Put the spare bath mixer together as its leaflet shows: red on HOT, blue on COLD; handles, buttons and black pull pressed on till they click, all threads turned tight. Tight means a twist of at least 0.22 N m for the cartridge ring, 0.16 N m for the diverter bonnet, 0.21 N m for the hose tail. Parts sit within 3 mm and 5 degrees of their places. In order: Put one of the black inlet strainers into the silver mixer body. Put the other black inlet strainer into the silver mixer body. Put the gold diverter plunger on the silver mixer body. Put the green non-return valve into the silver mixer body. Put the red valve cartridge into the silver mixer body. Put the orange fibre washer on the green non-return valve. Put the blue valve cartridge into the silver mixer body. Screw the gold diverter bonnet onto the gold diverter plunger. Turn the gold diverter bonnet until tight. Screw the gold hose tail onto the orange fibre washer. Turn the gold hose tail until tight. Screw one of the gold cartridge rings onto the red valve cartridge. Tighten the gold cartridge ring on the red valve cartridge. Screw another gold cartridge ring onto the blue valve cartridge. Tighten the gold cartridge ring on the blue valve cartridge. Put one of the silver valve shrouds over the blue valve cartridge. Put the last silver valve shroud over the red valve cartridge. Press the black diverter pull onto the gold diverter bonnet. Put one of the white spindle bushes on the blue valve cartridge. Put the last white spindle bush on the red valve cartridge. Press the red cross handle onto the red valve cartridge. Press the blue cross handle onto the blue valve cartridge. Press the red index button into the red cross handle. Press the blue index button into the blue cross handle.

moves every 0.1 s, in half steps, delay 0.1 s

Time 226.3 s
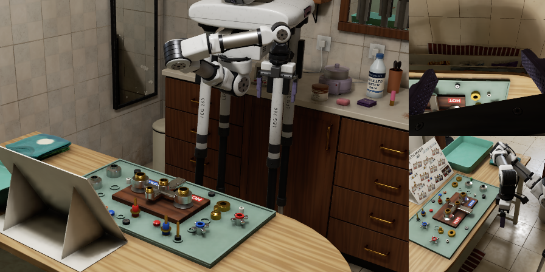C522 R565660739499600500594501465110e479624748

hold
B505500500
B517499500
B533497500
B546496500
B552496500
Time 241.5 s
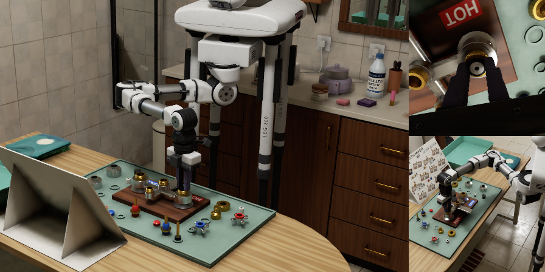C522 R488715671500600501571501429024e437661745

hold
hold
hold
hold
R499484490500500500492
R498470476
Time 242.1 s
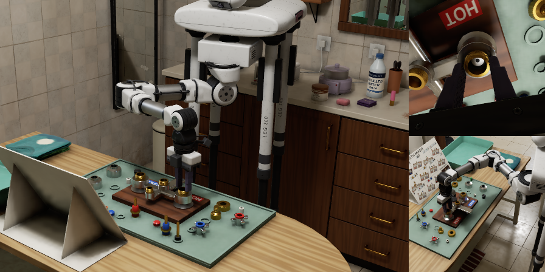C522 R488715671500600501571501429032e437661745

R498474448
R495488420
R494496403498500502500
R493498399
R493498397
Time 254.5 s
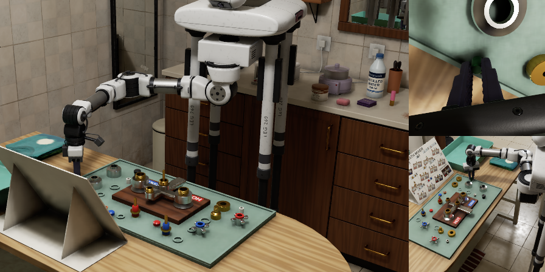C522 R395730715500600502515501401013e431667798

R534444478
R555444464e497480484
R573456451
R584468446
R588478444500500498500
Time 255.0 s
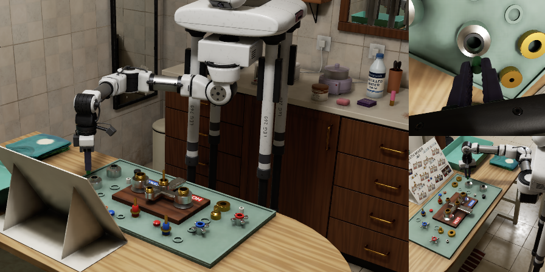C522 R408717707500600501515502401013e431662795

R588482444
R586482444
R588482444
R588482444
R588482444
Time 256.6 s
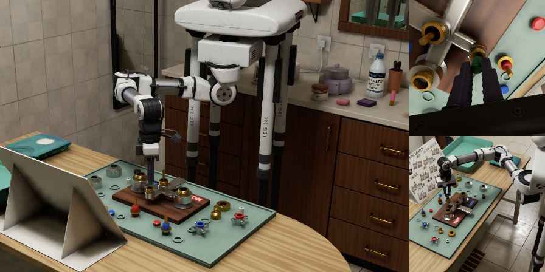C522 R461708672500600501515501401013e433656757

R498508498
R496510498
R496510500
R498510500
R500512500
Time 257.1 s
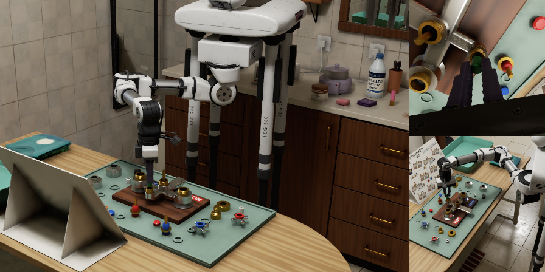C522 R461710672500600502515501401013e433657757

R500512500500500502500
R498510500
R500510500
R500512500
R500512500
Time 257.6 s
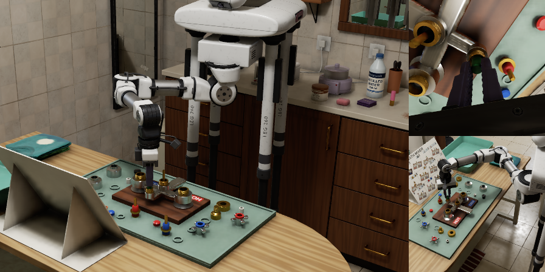C522 R461713672500600501515502401013e433658757

R500512500
R500508500
R500504500
hold
hold
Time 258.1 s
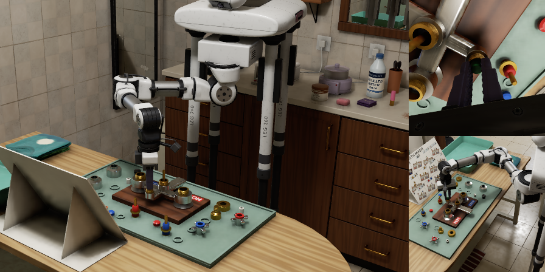C522 R461716672500600501515501401013e433659757

hold
R500500500500500500513
hold
hold
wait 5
R498484498500500500510
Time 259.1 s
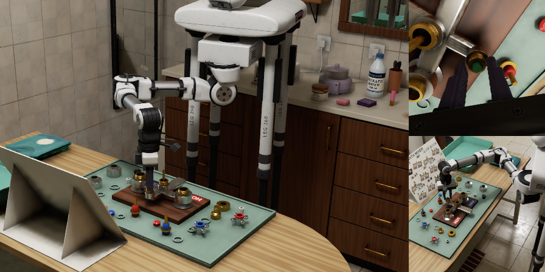C522 R461716672500600501515501401026e433659757

R494468494
R484464477
R469472458498500500500
R462488445
R461506447
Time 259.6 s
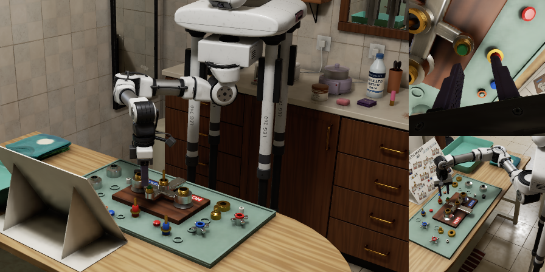C522 R455709664500600501514501401036e434656752

R470518462
R483522479
R493516491
hold
hold
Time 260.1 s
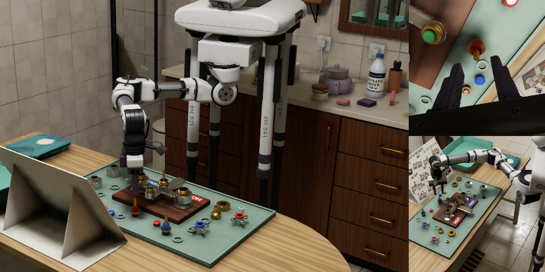C522 R451713658500600501515501401036e436658747

hold
hold
R500524500
R500548502
R500562502
R500562500
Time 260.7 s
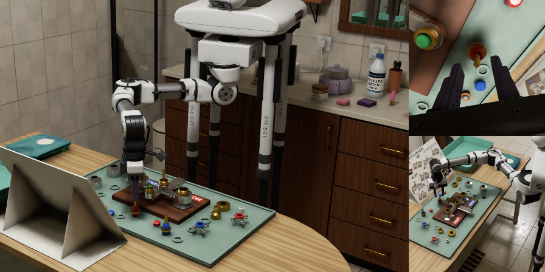C522 R451721659500600501515501401036e435662748

R500548500
R500530500
R500514500
hold
hold
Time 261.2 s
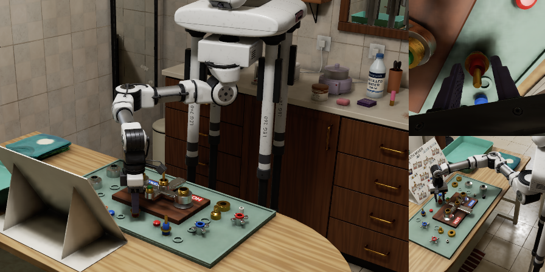C522 R451729659500600501515501401036e435665748

R500500500500500500472
hold
hold
hold
hold
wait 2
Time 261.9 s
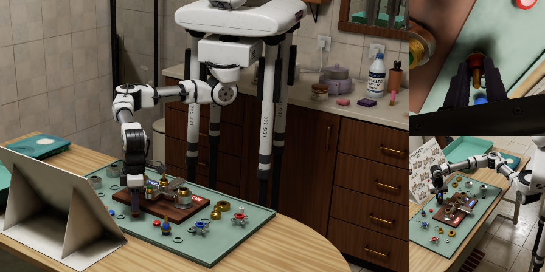C522 R451729659500600501515501401019e435665748

hold
R504478502
R510452503
R524428508
R539418513
R555418520
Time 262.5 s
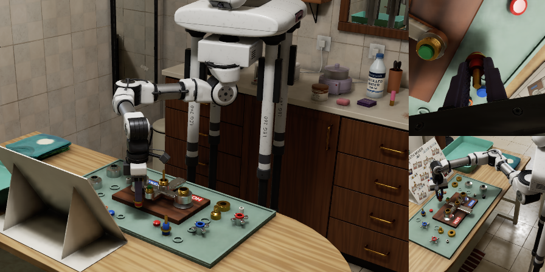C522 R456715660499600500515501401019e435658749

R567428523
R580452527
R592478530e505494490
R596494533e505498488
R590500530e507496484
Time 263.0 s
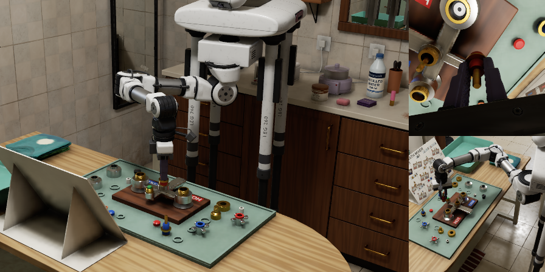C522 R477704668499600500514500401019e436653748

R569508523e505498488
R543518515e503510490
R520514507
hold
hold
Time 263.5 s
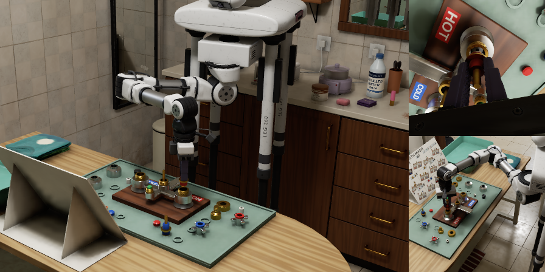C522 R488706671499600500514500401019e437653746

R498500498
R498504498
R500508500
R500510500
R500510500
R500510500
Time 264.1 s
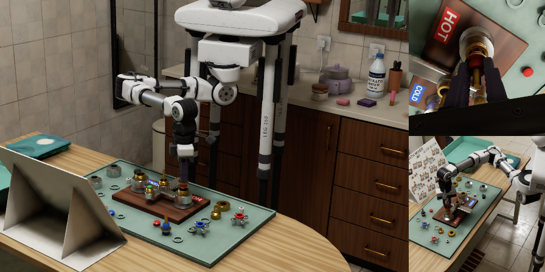C522 R487708671499600500515500401019e437654746

R500510500
R500510500
R500510500
R500510500
R500510500
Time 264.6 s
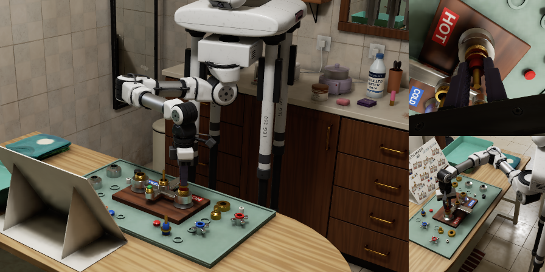C522 R488711671499600500515500401019e437656746

R500508500
R500508500
R500510500
R500510500
hold
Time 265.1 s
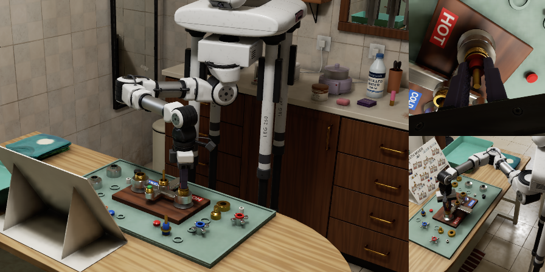C522 R488714671499600500515500401019e437657746

hold
R500502500500500500514
hold
hold
hold
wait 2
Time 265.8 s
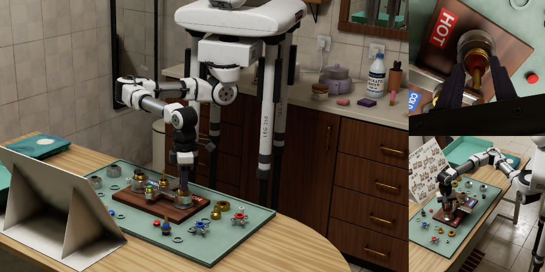C522 R488714671499600500515500401033e437657746

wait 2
R500478500
R500454500500500500506
R496430500500502500500
R486422499502504500500
R452452497500506500500
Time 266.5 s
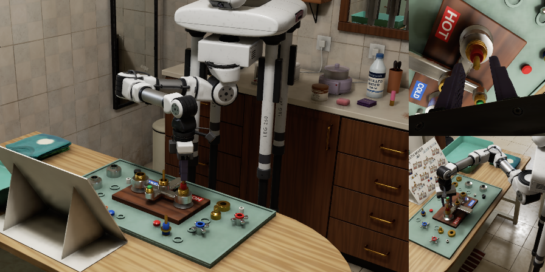C522 R487703671499600500514500401033e437653746

R420496495500508500500
R404524494500510500500
R402530491500510500500
R402532491500510502500
R402534493500508502500
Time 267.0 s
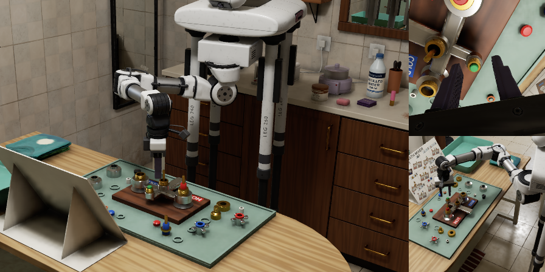C522 R465704669500600501506501400039e434653753

R404536492500508502500
R406540492500510500500
R408542494498510500500
R408544494498510502500
R412544492500510502500
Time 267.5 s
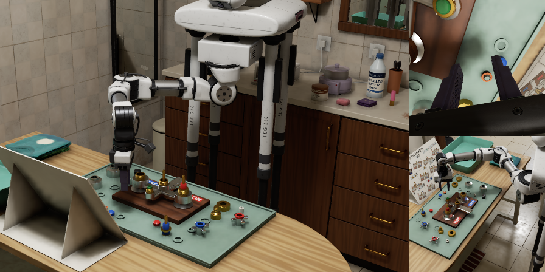C522 R437716667500600501496501400039e432659758

R422544493500508502500
R446540494
R472534498498502500500
R490520499
R496506500
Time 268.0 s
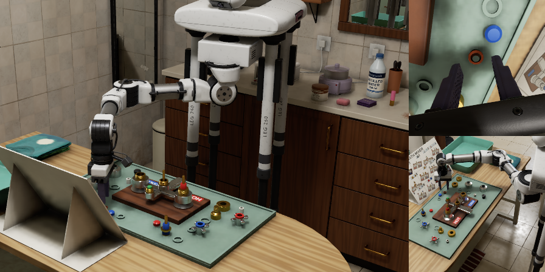C522 R425726666500600501492501400039e433664757

R500500500500500502500
hold
R500502500
R502516500
R504532502502500498500
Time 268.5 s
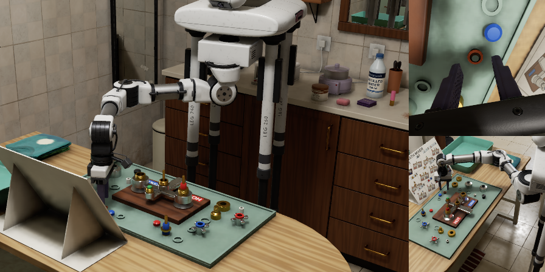C522 R425727666499600501492501400039e433665757

R502534502
R500524500
R500512500
hold
hold
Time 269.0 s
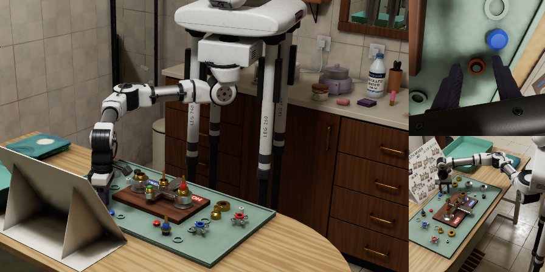C522 R425732667500600502492502400039e433667756

R500500500500500500471
hold
hold
hold
hold
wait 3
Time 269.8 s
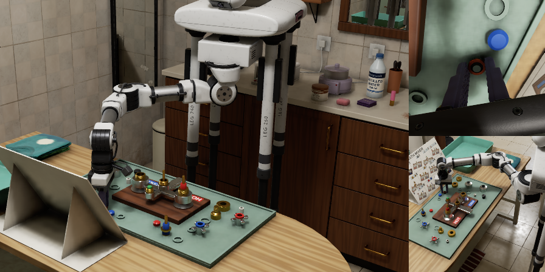C522 R425732667500600502492502400022e433667756

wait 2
R504480500
R510458503
R532442506
R554440508e497478510
R572442509e499478508
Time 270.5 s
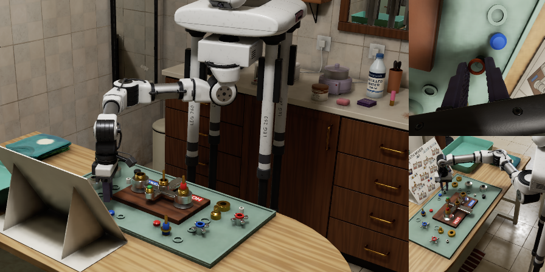C522 R432721668500600501492501400022e432662758

R581450512
R585454514
R585452514
R585462514
R577476511
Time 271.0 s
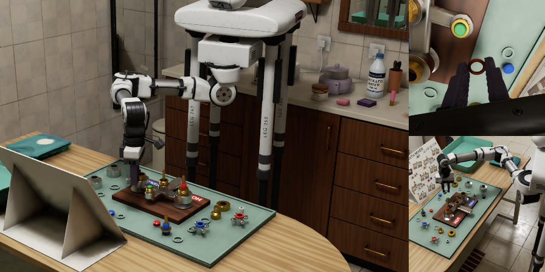C522 R452710671499600501492501400022e432657759

R552504505
R522524501
R506522500
hold
hold
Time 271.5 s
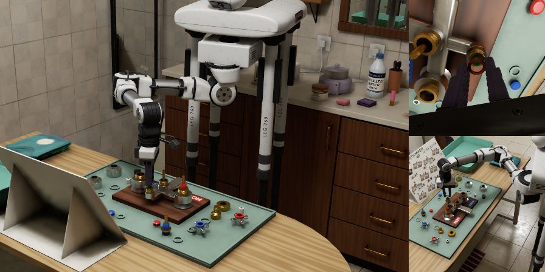C522 R461711672499600501492501400022e433656757

R500500500
R500502500
R500512500
R498520500
R498522500
R500518500
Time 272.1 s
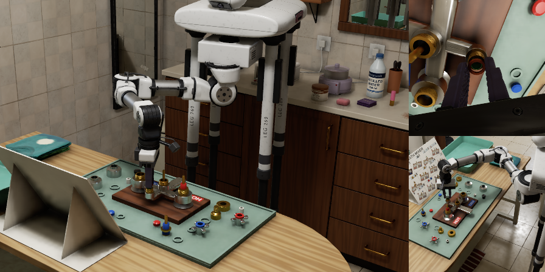C522 R461714672500600501492501400022e433658757

hold
R500502500
hold
hold
R500500500500500500512
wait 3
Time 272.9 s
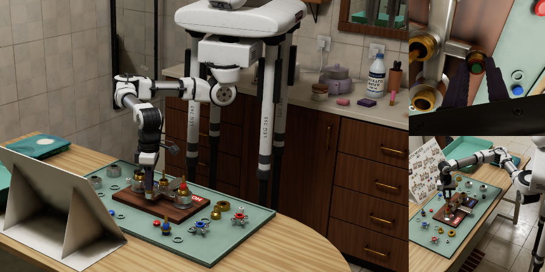C522 R461716672499600501492501400025e433659758

hold
hold
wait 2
R502482496500500500503
R505466486
R515468459
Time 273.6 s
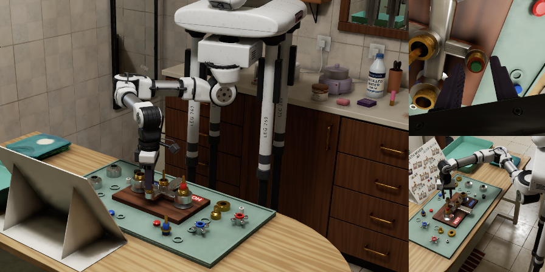C522 R461713671499600501492501400034e433658757

R527480434
R534492418
R534498414
R534498412
R534500412
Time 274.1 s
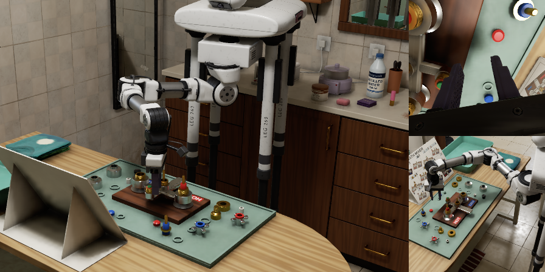C522 R468710652500600502492502400037e440655740

R532502416
R527506424
R520512443
R512518467
R505514484
